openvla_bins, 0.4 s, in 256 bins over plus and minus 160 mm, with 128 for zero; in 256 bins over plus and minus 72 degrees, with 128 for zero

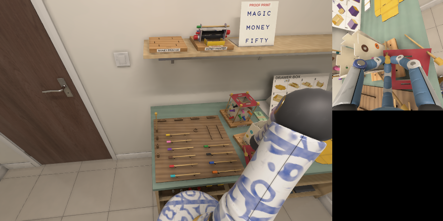R 517 182 731, 62 23 75, -38 93 3, 9, tips 0 -15 146, 12 8 146, -7 4 145. Base. Head -2 43. Camera 1563, 0 -73 -68

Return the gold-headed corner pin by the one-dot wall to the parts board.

117 122 119 122 131 131 0 128 128 128 128 128 128 128 128 128 128 128 128 128 128
